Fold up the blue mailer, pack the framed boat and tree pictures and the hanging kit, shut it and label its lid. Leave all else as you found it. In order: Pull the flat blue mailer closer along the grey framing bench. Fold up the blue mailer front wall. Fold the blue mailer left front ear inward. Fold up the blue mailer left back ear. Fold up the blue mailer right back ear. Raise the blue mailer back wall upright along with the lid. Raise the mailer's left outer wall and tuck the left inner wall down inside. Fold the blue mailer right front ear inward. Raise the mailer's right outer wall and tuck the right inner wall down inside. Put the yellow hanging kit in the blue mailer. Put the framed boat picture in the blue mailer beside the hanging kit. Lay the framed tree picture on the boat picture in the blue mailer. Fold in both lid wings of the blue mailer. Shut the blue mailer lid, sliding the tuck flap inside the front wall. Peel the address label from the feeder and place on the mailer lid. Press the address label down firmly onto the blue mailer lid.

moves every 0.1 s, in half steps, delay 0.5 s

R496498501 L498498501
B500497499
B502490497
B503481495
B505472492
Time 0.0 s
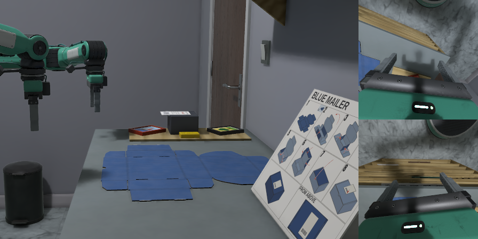C510 R396564565500600500470500595110e333487501 L420569674500600500470500595110e366527749

B506463490
B507455488
B508448486
B509444484
B509439482
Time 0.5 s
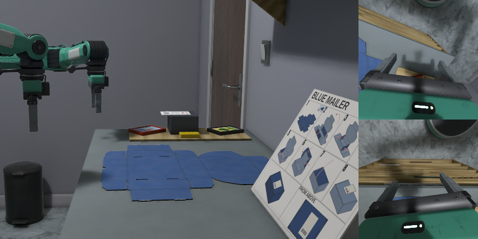C510 R399563554500600499472500596110e334487493 L425569662500600500472500596110e372527740

R498498501 B509436482
B510436482
B510435481
B510436482
B509440483
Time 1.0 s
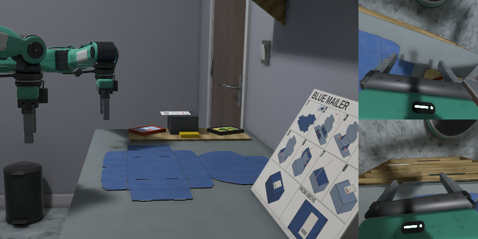C510 R406564523500600500477500597110e338487463 L438569629500600500477500597110e390527707

L496498505 B508444484
B508449486
B507456488
B506464489
B504474492
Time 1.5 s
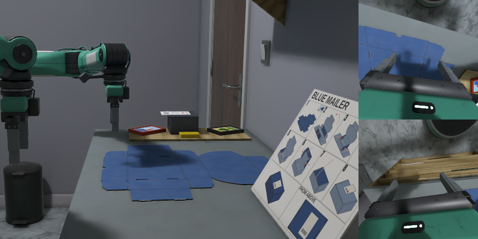C510 R413564481500600500484500599110e341487426 L452569585500600500484500599110e409527667

B503482495
B502491498
hold
hold
hold
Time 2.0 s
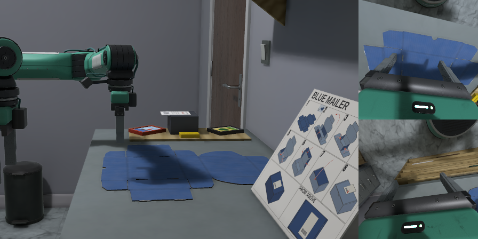C510 R415564454500600500488500599110e341487403 L459569557500600501488499599110e419527641

hold
hold
hold
hold
hold
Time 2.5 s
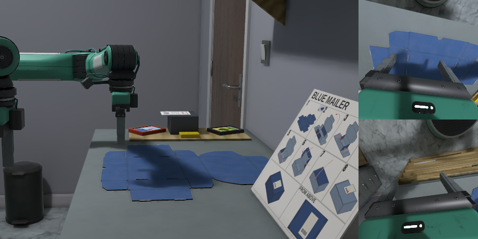C510 R415564453500600500489500599110e341487401 L459569555500600500489500599110e421527638

E512502
E537505
E571510
E601514
E620516
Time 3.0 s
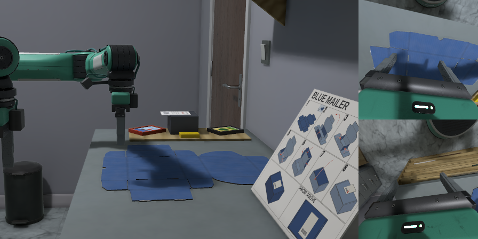C510 R415564452500600500489500599110e341487401 L459569555500600500489500599110e421527638

E622517
E607515
E578511
hold
hold
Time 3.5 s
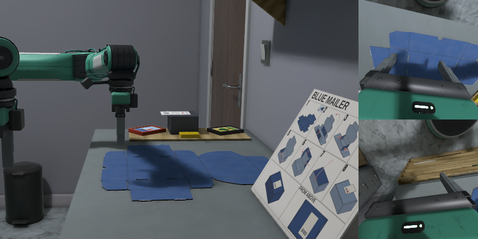C510 R415564452500600500489500599110e341487401 L459569555500600500489500599110e421527638

hold
hold
hold
hold
hold
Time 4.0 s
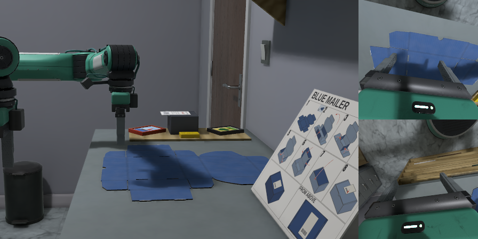C510 R415564452500600500489500599110e341487401 L459569555500600500489500599110e421527638

Re504518493
Re505550481
Re507574473
Re511578476
Re513574481
Re514568485
R497498503e515560490
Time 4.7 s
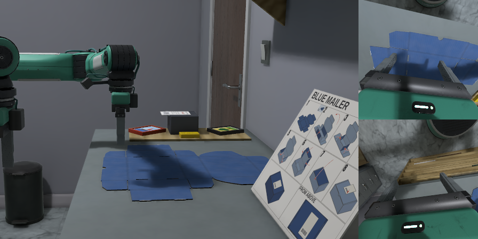C510 R415564452500600500489500599110e341492399 L459569555500600500489500599110e421527638

Re514550493
Re514546495
Re513540497
R499498504
Re511530497 L498498501
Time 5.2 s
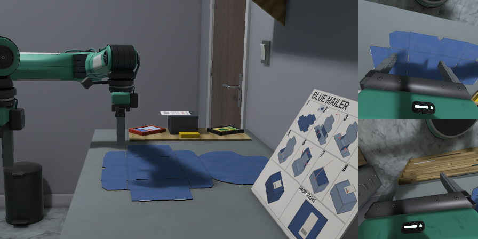C510 R415564452500600500489500599110e343509394 L459569555500600500489500599110e421527638

hold
Re509520498
hold
Re509516498
hold
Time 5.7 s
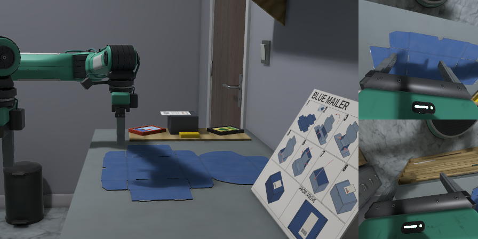C510 R415564452500600500489500599110e345518393 L459569555500600500489500599110e421527638

Re509512498
R498496501
R498496501498498499500e508512500
R498498501
hold
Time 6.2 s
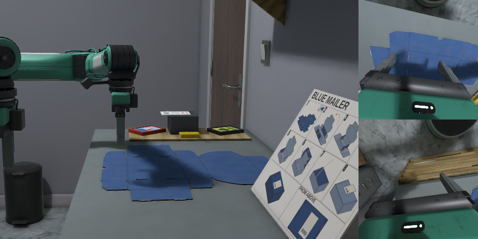C510 R415564452500600500489500599110e345522393 L459569555500600500489500599110e421527638

hold
hold
hold
hold
R498496501
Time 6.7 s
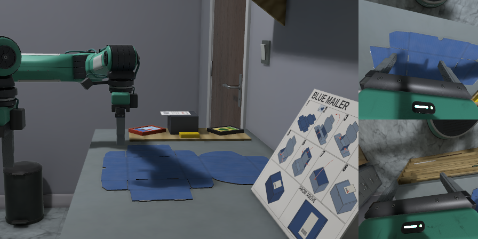C510 R415564452500600499488501599110e346524393 L459569555500600500489500599110e421527638

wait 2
R526504536e560514508 L486502505501500496460
R553508572499500502500 L475508508500500492460
R563512589e637536531 L475512510500500492460
R561512587499500502500 L475510510500500492469
R560506586e615484543 L471504507501500490500
R559510588499500502500e597402547 L471506509501500490500e500502506
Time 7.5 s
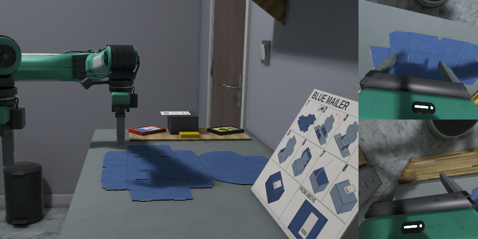C510 R417564455500600499489501599110e351525394 L458569555502600501489499599097e420527639

R560508584e591406553 L471508509502500492500
R570510593499500502500 L471508509500500492500
R567510590 L475510510500500492500
R562514587501500502500 L475510508500500492500
R560512585 L471508507500500492500
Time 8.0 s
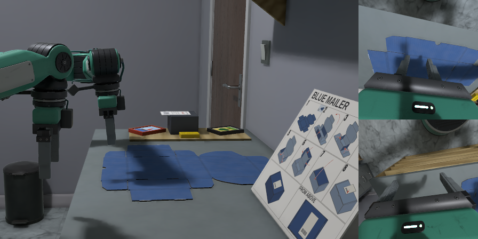C510 R434568477497600500488500599110e382525403 L451572557511599501489500599044e419528644

R558512586500500500500 L471508509500500492500
R558512586500500500500 L471508509502500492500
R560512586501500502500e564500586 L473508509503498490500
R560512584 L473508507501498490500
R558510584 L473508507500500492500
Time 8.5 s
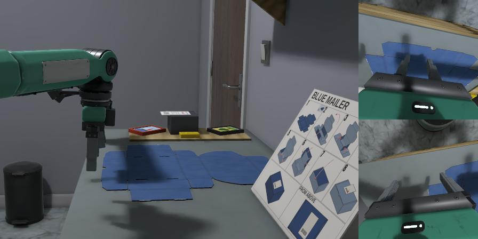C510 R453571501494600499488500599110e408516423 L444575559519598502489500599044e418529648

R558512584500498500500 L473508509500500492500
R560512584501498502500 L473508509500500492500
R560512584501500502500 L473508507502500492500
R558512584 L473506507503500490500
R559512582500500500500 L471506507501500490500
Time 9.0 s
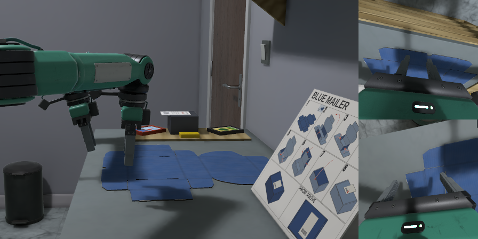C510 R472575527493600498488501599110e425516447 L436578561528596503488500599044e417530651

R556514583 L471508507500500492500
R541522586502500501500 L473508507500500492500
R526534588 L473508507500500492500e499496504
R515544591 L471508507502500492500e500498500
R506548586 L473508507503500490500
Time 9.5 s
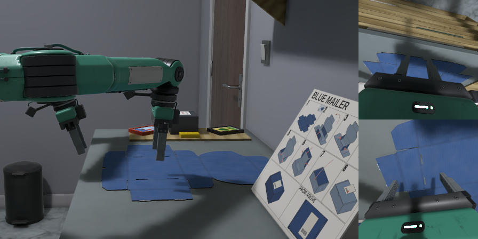C510 R488578548490600498488501599110e435519477 L430581562536593504488500599044e416531652

R501550552 L473508507501500490500
R498550514500498500500 L472508505500500492500
R497542495 L472508503502500492500
R497528495 L474508503502500492500
R496514499 L485504502
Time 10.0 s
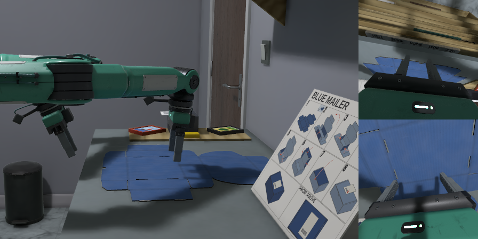C510 R496587573490599498488500599110e436526508 L423583565543590505488500599044e416532652

R496512499 L496500501
hold
hold
R466512489497500510500 L498516499
R437514479497500520500 L499534498
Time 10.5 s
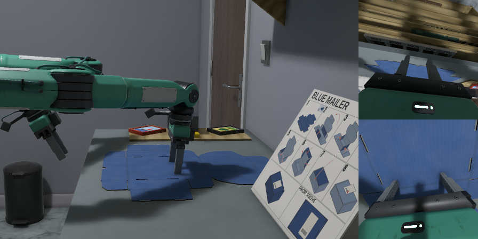C510 R496595575490600499487500599110e435531511 L417585566550587506488500599044e417533651

R422514475496500524500 L499538496
R418516474495500526500 L497536495e499518498
R418518474495500526500 L497538497e497520495
R422518475496500524500 L499536498e497520497
R445518481495498517500 L499520498500498500500
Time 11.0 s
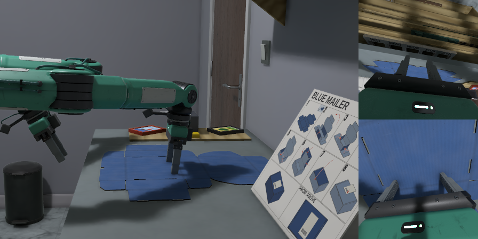C510 R489595573483599499488499599110e436531506 L417591566549587506488500599044e417536650

hold
L498498499
hold
hold
L500498500
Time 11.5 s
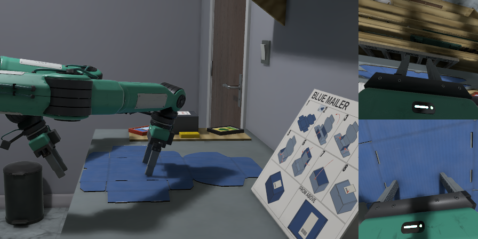C510 R474595568469595497488499599110e437532495 L417599565549587506487500599044e416541649

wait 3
R475520491 L500498500
R464520486 L502498501
R459520483498500506500e500510477 L502498501500502500500
R459520483e499508475 L502498501
R470520488 L502498501
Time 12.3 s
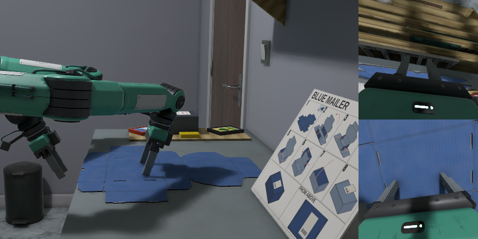C510 R474595568468595496487499599110e437532496 L417599565549587506487500599044e416541649

R481520493
hold
hold
hold
hold
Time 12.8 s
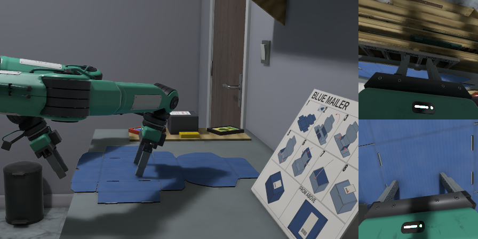C510 R468595565468595497488499599110e437531490 L417599566549587506488500599044e416541650

L496500499
hold
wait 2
R487496494 L506502502
R492476498 L511506505500502500500
R520474512499502502500 L514506504
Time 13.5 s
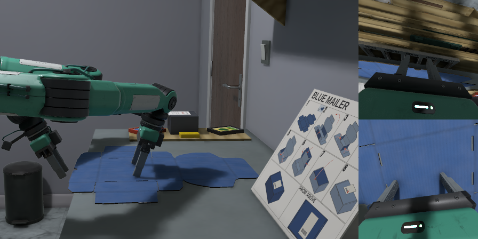C510 R468595565467594497488499599110e437532489 L417599566549587506488500599044e416541650

R541490524 L514504502
R530522518 L515504504
R509542505 L515502504
R499530498 L513492499
L511480499
L516466500e501474504
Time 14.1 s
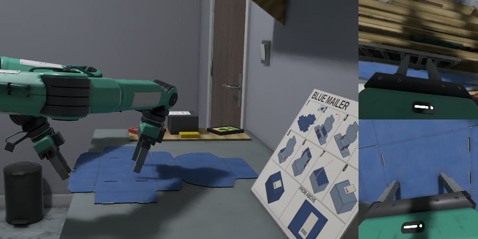C510 R470591567466594496489500599110e437530495 L420600566549587506489500599044e415541652

R499522498 L526454503e500466508
L538448504e498464516
L547448504e496466514
L552458506e496468515
L552470506
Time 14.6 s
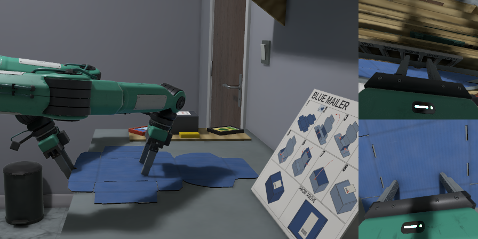C510 R473595569466594497489499599110e436532497 L423597567549587505489500599044e415538653

L556476507
L562478506
L570486508
L577498508
L568526508e499508504
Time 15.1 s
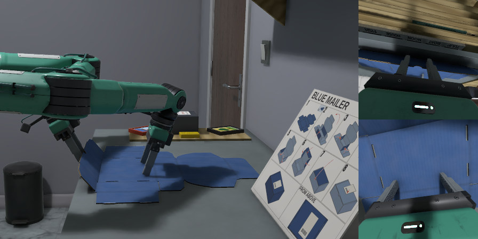C510 R474595569467594497489499599110e436532498 L433585568549587505489500599044e415529657

L554546506
L534546505
L526548503
L524546504
hold
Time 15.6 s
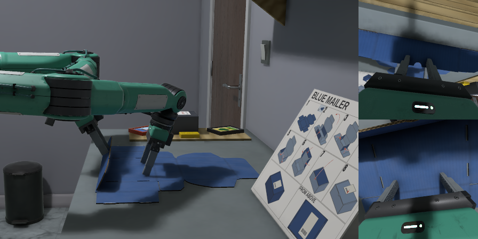C510 R474595569467594497489499599110e437532497 L452584570549587505489500599044e414529658

hold
L510532503
L494508500500500508500
L471480499498500516500
L439466494498500524500e499480504
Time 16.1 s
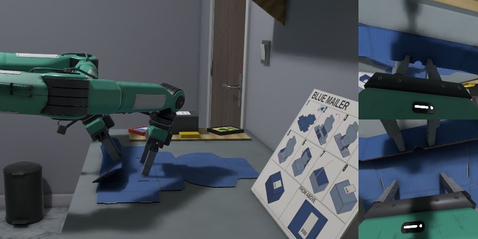C510 R473595569467594497489500599110e436533498 L455587570551586506489500599044e414531658

L418464490496500530500e500480500
L408480490497500534500e501498498
L413496491497500534500e500508500
L448502494498500522500
hold
